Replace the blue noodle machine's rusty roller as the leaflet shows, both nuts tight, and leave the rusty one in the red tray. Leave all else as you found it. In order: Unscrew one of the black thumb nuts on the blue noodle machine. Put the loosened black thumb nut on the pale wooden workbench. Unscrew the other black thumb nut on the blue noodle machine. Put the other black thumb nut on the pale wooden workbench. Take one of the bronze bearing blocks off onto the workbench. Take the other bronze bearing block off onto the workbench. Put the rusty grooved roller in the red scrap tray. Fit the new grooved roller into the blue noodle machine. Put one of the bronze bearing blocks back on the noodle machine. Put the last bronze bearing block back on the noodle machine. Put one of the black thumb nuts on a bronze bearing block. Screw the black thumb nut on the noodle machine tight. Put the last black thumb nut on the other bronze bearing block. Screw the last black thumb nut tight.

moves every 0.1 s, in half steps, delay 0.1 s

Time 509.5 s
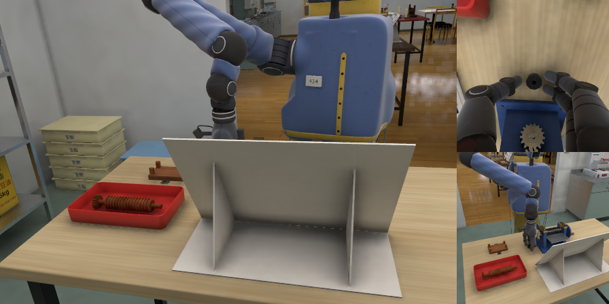C522 R493617483500600500524500597040t500468676i515531678m485531678e446491576

Rt500511500i500489500m500489500
Rt500506499i500495499m500495499
Rt500501500i500497500m500497500
Rt500501500i500499500m500498500
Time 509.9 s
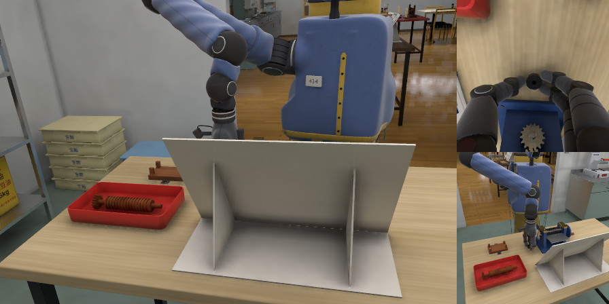C522 R493617483500600500524500597026t500475676i515523678m485523678e446491576

Rt500512497i500491498m500490498
Rt500521492i500483494m500483494
Rt500525489i500481493m500480492
R502492501t500520491i500485494m500482493
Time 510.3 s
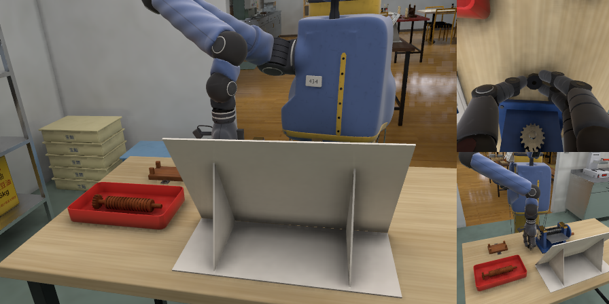C522 R493617483500600500524500597020t500479675i515520677m485521678e446491576

R504476501497500501500t500515494i500488496m500485495
R503454503497498501500
R503428503500492500500
R504408501500478500500e521452521
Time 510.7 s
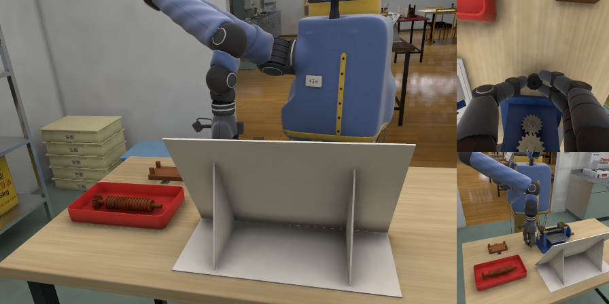C522 R492610484500600499522501597019t500479675i515520677m485521678e446489578

R504394501499452502500t500517493i500486495m500484494e533436527
R504388501501428503500t500521492i500483494m500481493e542430528
R509392499502414501500t500523490i500481493m500479492e545432522
R514406496502410501500e549438517
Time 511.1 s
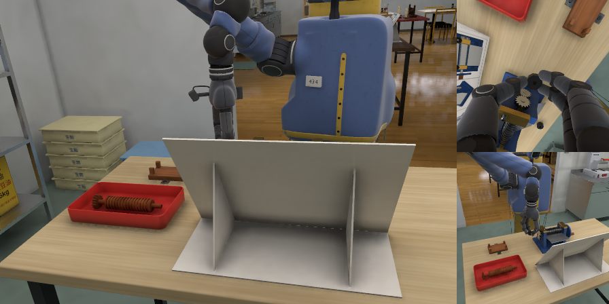C522 R493587483500600499480501598019t500479675i515520677m485521678e453475584

R522426490501406503500t500522490i500483493m500480492e552446508
R529446486501402503500t500521491i500483494m500481493e554454496
R540464479499398502500e556462488
R545482476499396502500e556470482
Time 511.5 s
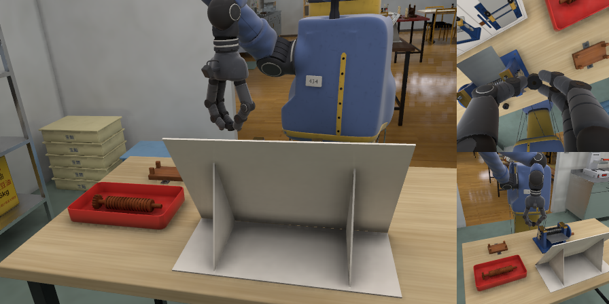C522 R498573481499600499419500559019t500479675i515519677m485521678e465462587

R549492476500394500500t500520492i500484494m500482493e558474476
R552496474500394500500
R545500476499402502500i500485494
R534508483499414502500t500519492
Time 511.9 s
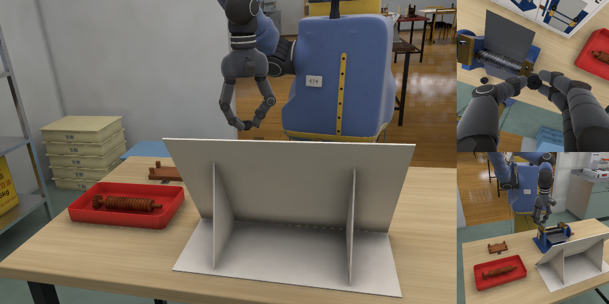C522 R507572476500600500400500491019t500479675i515519677m485521678e478454583

R521510492500436500500
R509504497498470499500
R502500501498492499500
Rt500518493i500487495m500484494
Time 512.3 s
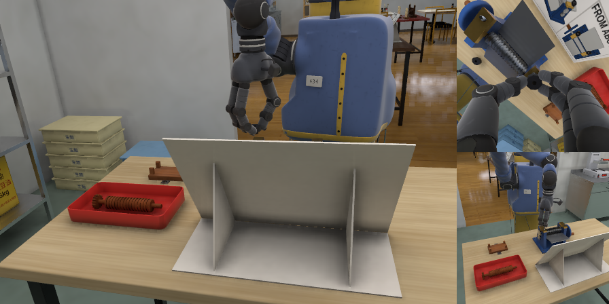C522 R512574473499600499415499447019t500479675i515519677m485521678e485452580

R504496501t500513496i500490497m500488496
R504496499500502500500
R504498501i500491497
R504508501t500513495m500489496
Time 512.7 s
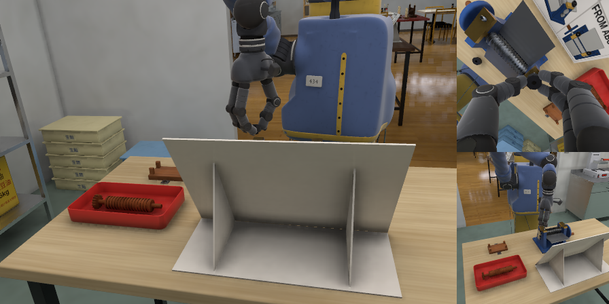C522 R512574473500600499415500447020t500478676i515519677m485521678e485452581

R504518499
R505520497t500512495i500492497
R504516499
R504512501t500512496m500490497
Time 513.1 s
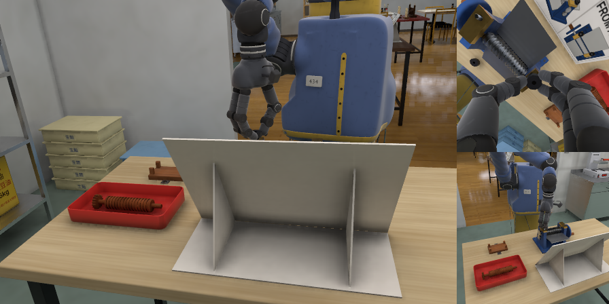C522 R512578472500600500415500447020t500478676i515520677m485521678e484454579

R502508501m500489497
R502504501500510500500
R504500501500524500500m500488496
R504500501500540500500t500513495i500491497m500487496
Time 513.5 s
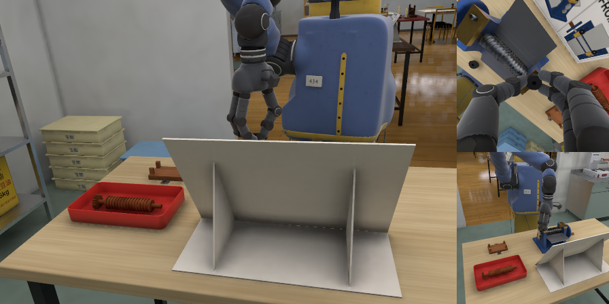C522 R512580473500600500414500450019t500478676i515519677m485521678e483455578

R504500501501556498500t500515494i500490496m500486495e469530484
R503500499501576498500t500516493i500488496m500485494
R503500499500592500500
R504500501500598500500t500517493m500485495
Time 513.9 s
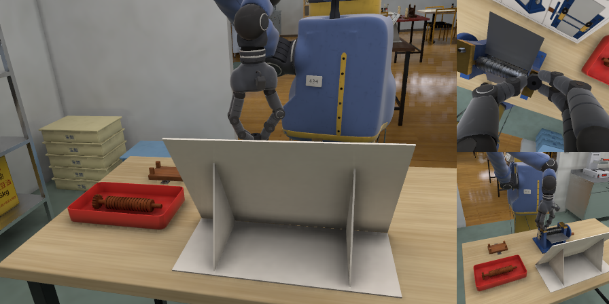C522 R512580472500600500400500499019t500479676i515519677m485521677e477460576

R504500501501598498500t500518493
R502500501501598498500i500487496m500484495
R504500501500600500500e478532483
R504500501500600500500i500488496
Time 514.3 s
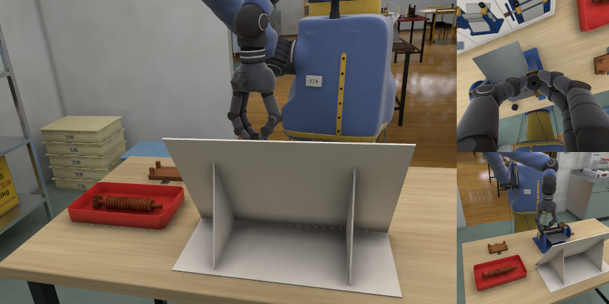C522 R512580472500600499426500567019t500479676i515519677m485520677e470467574

R504500501501600498500
R504500501501600498500t500516493i500489496m500486495e479532485
R504502501501600498500
R504502501500598500500
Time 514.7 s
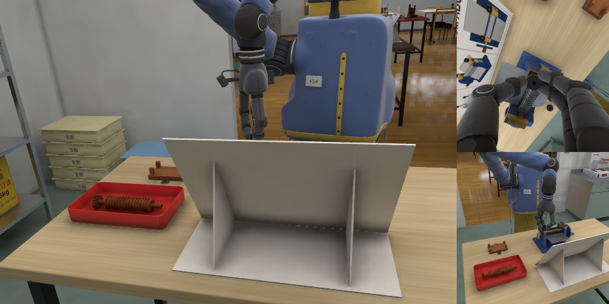C522 R511580472500600500493500600019t500479676i515519677m485520678e466472572

R503500503500598500500e483530486
R503500503501596498500
R504502501501594498500e485528489
R504502501500594500500
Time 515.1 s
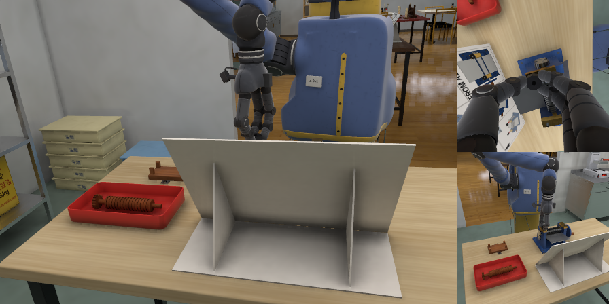C522 R511580472500600500562500579019t500478676i515518677m485520678e462478570

R506500502500594500500t500518493m500485495
R504500501500592500500e490518491
R504502501501588498500e497506495
R506502502500586500500e497508497
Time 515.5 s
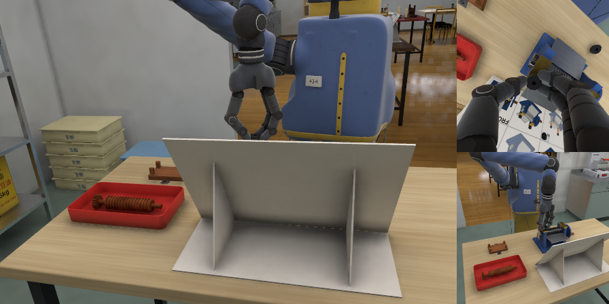C522 R511580472500600500598500520019t500478676i515518677m485520678e459482569

R504500501500586500500e504496501
R504500501501588498500e502498501
R506502502500588500500
R504502501500586500500e495510494
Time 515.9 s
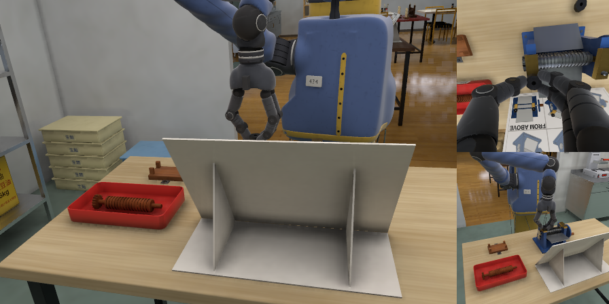C522 R511580473500600500589500455019t500478676i515518677m485520678e460481569

R504500501500586500500e504494501
R506500502500588500500e501502498
R506502502500588500500
R504502501501586498500e499504497
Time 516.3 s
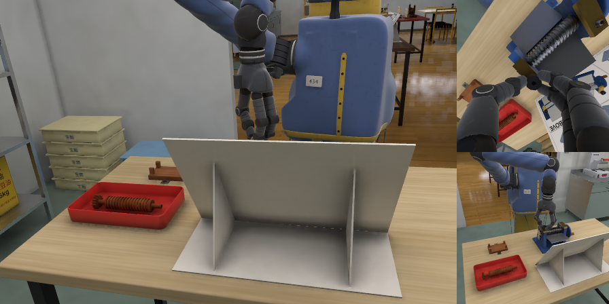C522 R512580473500600500550500413019t500478676i515518677m485520678e460481569

R504500501501588498500e506492502
R506500502500590500500
R504502501500592500500e490522491
R504502501500572500500t500517494i500490497m500486495
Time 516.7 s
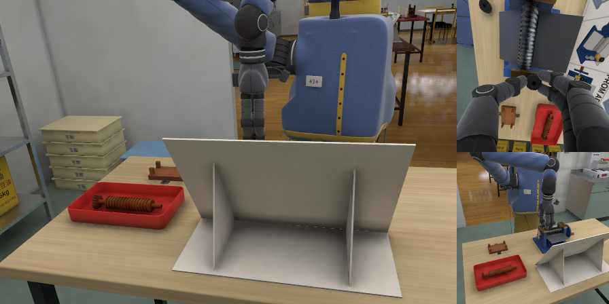C522 R512580473500600500476500403018t500478676i515518677m485520678e459482569

R504500501500534500500
hold
hold
R504502501500498500500t500512496i500493498m500490497e502494501
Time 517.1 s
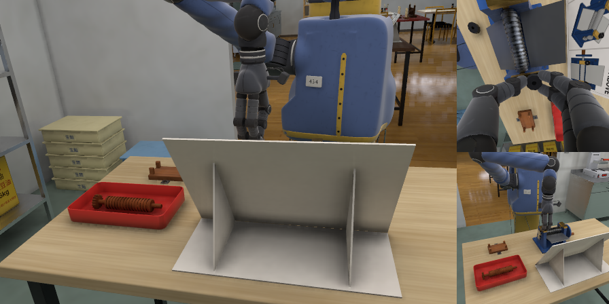C522 R512580473500600500453500412019t500479676i515519677m485520678e459484568

R504502501500492500500t500504499i500497499m500496499e509482505
R502502501500476500500t500499500i500501500m500501500e509484505
R502502501500458500500t500498500i500502500m500502500
R501500503500432500500t500497500i500503500m500503500
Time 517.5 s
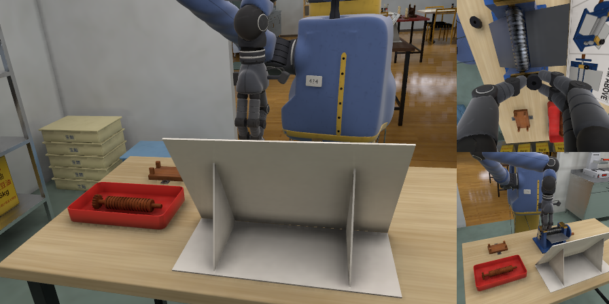C522 R512580473500600500465500406021t500477676i515520677m485522678e460480569

R501500503500412500500t500496500i500504500m500504500
R501496503499406502500t500494500i500507500m500506500e513482504
R501496503499404502500t500495500
R502494501500404500500t500498500m500503500e517478505
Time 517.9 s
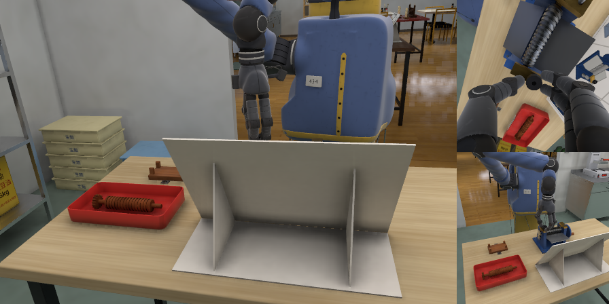C522 R512580473500600500530500404033t500471676i515526677m485527678e462477571

R500496500500406500500
R503496499499406502500e519478506
R501494498499406502500
R502494501500404500500e521476507
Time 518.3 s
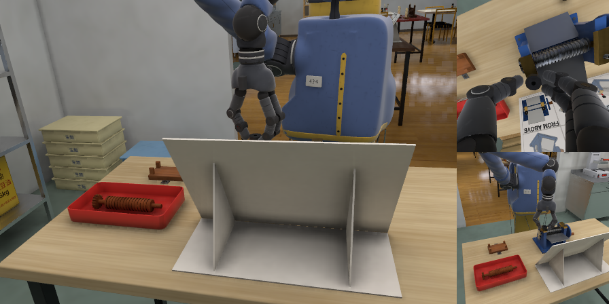C522 R511580473500600500586500449036t500470676i515528677m485529678e466471573

R502496501500404500500
R503496499499404502500e524476505
R503496499499402502500
R503498499500400500500e527474506
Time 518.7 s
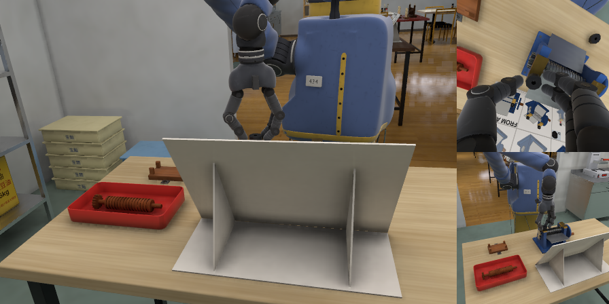C522 R511579472500600500598500521036t500470676i515528677m485529678e472465574

R503498499500400500500
R504496499497402501500
R504498499497402501500e531476508
R504496501500400500500
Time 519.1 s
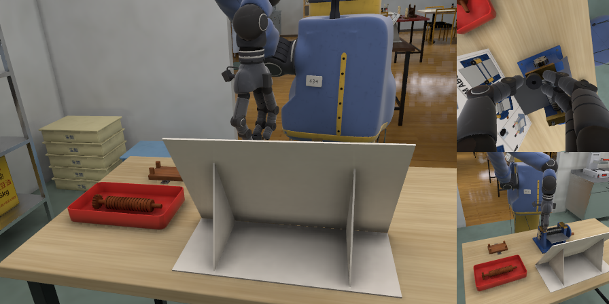C522 R511580472500600500556500583036t500470676i515528677m485529678e478459576

R506496502500398500500
R504496501499396502500e538474506
R504498501499396502500
R504496499500396500500e541476504
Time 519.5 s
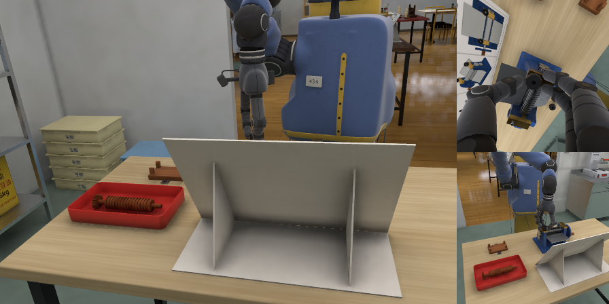C522 R512580472500600500479500598036t500470676i515528677m485529678e487453578

R504496501500398500500
R503496503498398499500
R503498503498400499500
R503498503499406502500e521492498
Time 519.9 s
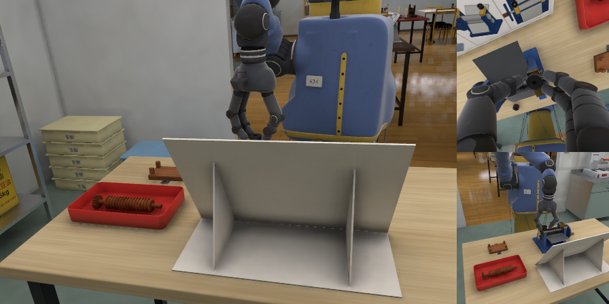C522 R512579472500600500416500554036t500470676i515528677m485529678e497447580

R504498501499410502500e505500497
R501496503500408500500e497504497
R501496503500412500500e495504496
R504496501500446500500
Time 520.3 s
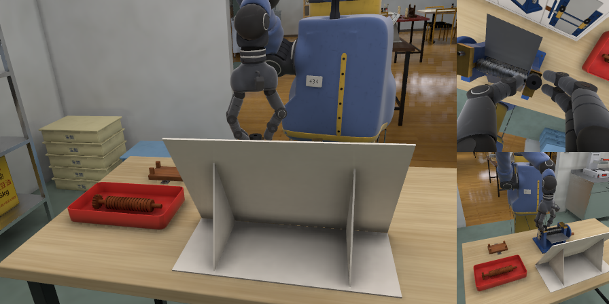C522 R512580472500600500400500494036t500470676i515528677m485529678e500445580

R504498501500480500500
hold
hold
Rt500503500i500498500m500497500
Rt500504500i500491500m500495500
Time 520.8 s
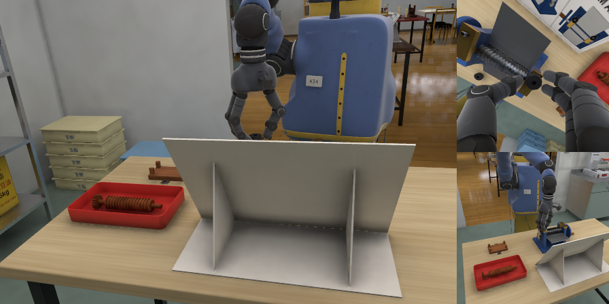C522 R512580472500600500405500470036t500470676i515528677m485529678e500445580

Rt500504500i500496500
Rt500504500i500496500m500495500
Rt500504500i500497500m500495500
Rt500504500
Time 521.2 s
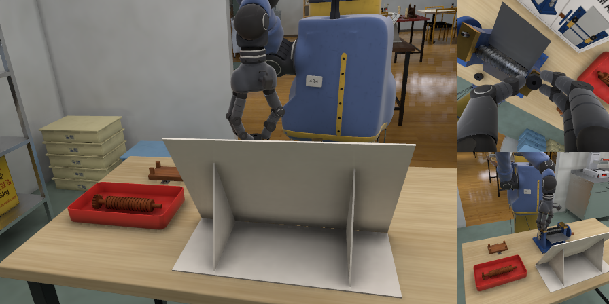C522 R512580472500600500405500470026t500475676i515523678m485524678e500445580

Rt500505498i500497499m500496498
Rt500511495i500492497m500491496
R504498501500502500500t500516493i500488496m500487495e490508493
R504496501500522500500t500516494e463520491
R502496501500546500500i500489496m500487496e439536487
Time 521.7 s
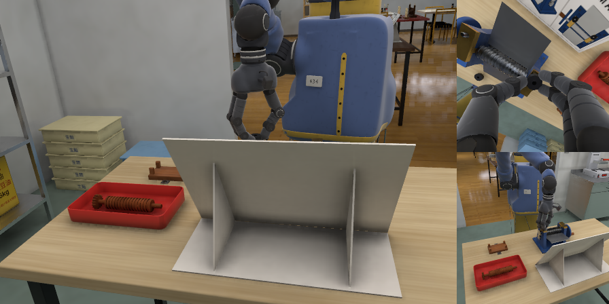C522 R512580472500600500404500473019t500479675i515520677m485521677e499445580

R502496501500572500500
R502496501500592500500t500518493i500487495m500485495
R503498499500602500500t500520491i500486495m500484494
R502496501500604500500t500521491i500485495
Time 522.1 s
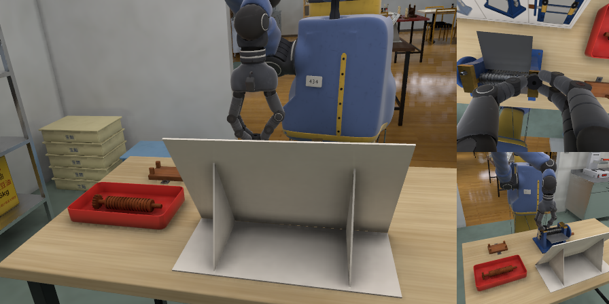C522 R512580472500600500405500531019t500479675i515519677m485520677e487452579

R502496501501604498500t500520492
R502498501501602498500t500519491i500486494
R502496501500600500500t500518492i500487495m500485494e472532483
R502498501502598501500
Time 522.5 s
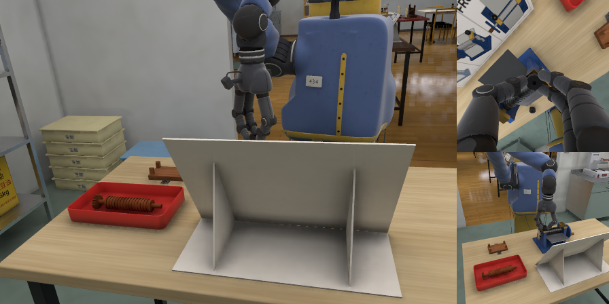C522 R512580472501600500456501590018t500479675i515519677m485520677e477460576

R504498501500598500500
R501498503500598500500e473530487
R501498503501598498500
R504498501501598498500
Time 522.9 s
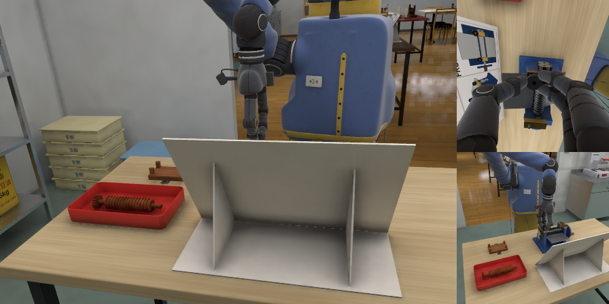C522 R511580472500600500531500595018t500479675i515519677m485520677e471466574

R503498503500596500500e479528487
R503498503500596500500
R504498501500594500500
R504498501501594498500e483528486
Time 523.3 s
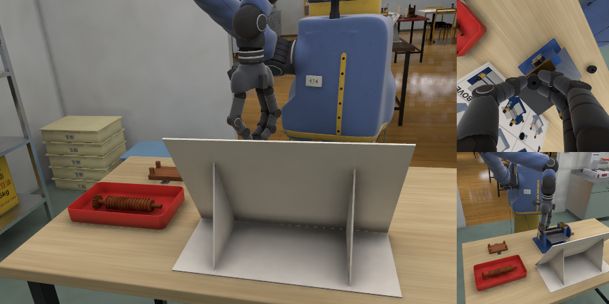C522 R511580472500600500587500549018t500479675i515519677m485520677e466472572

R504498501501596498500
R504498501500596500500
R504498501500594500500e486526490
R504498501500596500500
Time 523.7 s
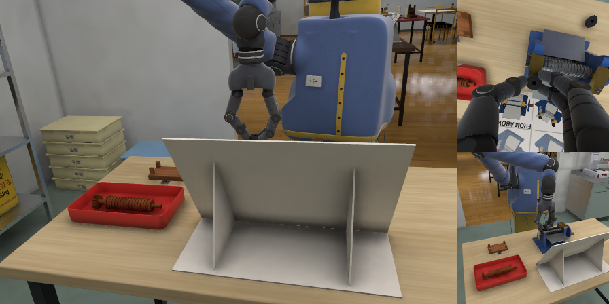C522 R511580472500600500599500488018t500479675i515519677m485520677e462478570

R504498501500596500500
R504498501501590498500e488522490
R504498501501586498500e501500498
R504498501500586500500e506492500
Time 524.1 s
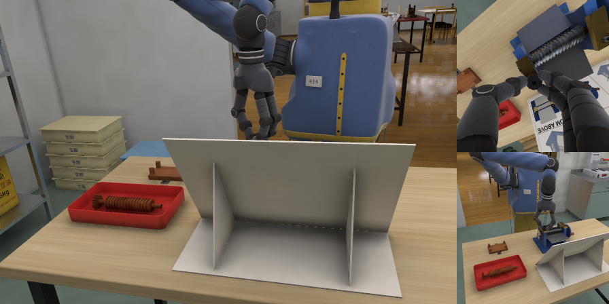C522 R511580473500600500566500425018t500479675i515519677m485520677e459482569

R504498501500592500500
R504498501500592500500e490520493
R504498501500590500500
R504498499500586500500e499508496
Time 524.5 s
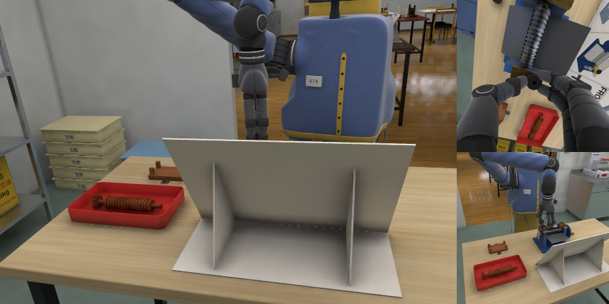C522 R512580473500600500494500400018t500479675i515519677m485520677e459483569

R504498499500574500500
R502498501500542500500t500520492i500486495
hold
hold
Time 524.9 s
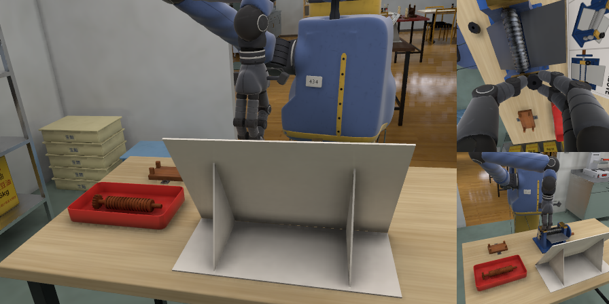C522 R512580473500600500453500412018t500479675i515519677m485520677e458484568

R502498501500496500500t500518492i500488495m500486495e505488504
R502498501499490502500t500508497i500494498m500494498e512476508
R502498501499476502500t500499500i500501500m500501500
R501498503500458500500t500498500i500502500m500502500
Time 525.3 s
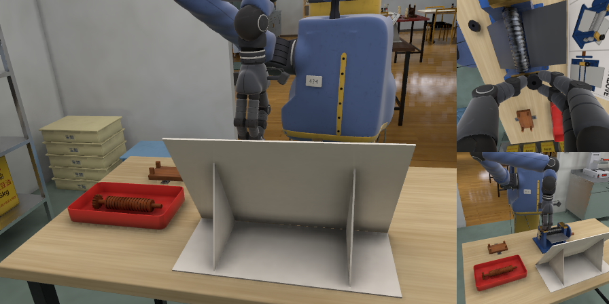C522 R512580473500600500458500409019t500478675i515519677m485521677e460481569

R499498502500434500500t500497500i500503500m500503500
R499498502500414500500t500497500i500503500m500504500e511482505
R502496501499404502500t500495500i500505500m500506500
R504496501499404502500t500495501i500506501m500504501e515478507
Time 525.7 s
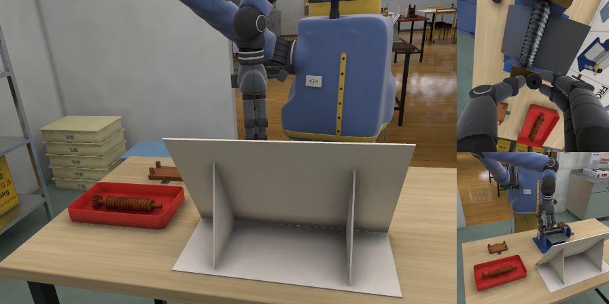C522 R511580473500600500502500400026t500475676i515523677m485523677e461478570

R502496501500404500500i500504501m500503501
R500496500500404500500e517480507
R500498500500404500500
R502496501499406502500e519478506
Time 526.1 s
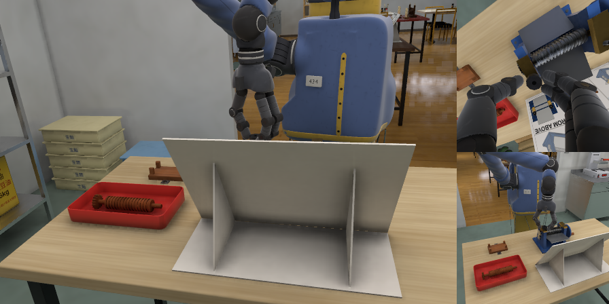C522 R511580473500600500570500428035t500470677i515528678m485528678e465473572

R502496501499404502500
R503496499500404500500e523476507
R503498499500404500500
R503496499499404502500e525476506
